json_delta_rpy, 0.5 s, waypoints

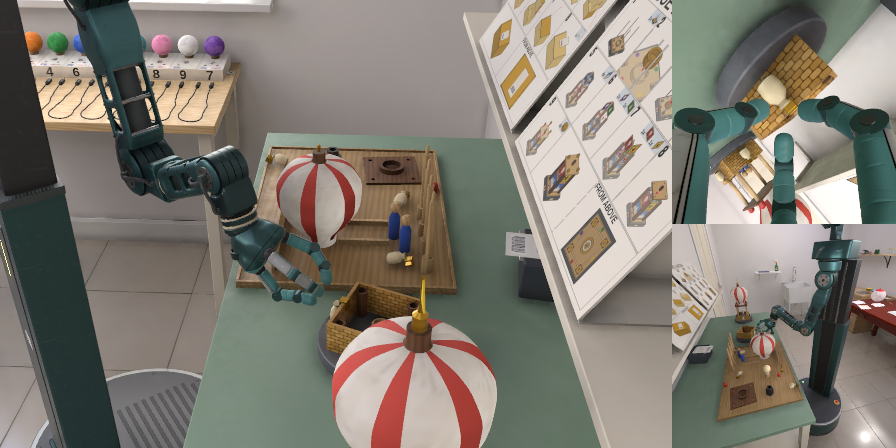R 216 -478 90, 48 -72 -49, 41 -31 86, 29, tips 0 -23 152, 20 11 151, -19 11 152. Base. Camera -291 -1294 838, 47 70 -54, 84 -55 1

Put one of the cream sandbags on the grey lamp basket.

{"arm": {"position": {"x": 2.2, "y": -3.9, "z": 18.0}, "rotation": {"roll": 4.7, "pitch": 25.6, "yaw": 27.7}, "grip": 0.20, "thumb": {"thumb_x": 0.0, "thumb_y": 0.0, "thumb_z": 0.5}, "index": {"index_x": 0.4, "index_y": 0.4, "index_z": 1.0}, "middle": {"middle_x": -0.6, "middle_y": 0.5, "middle_z": 0.9}}}
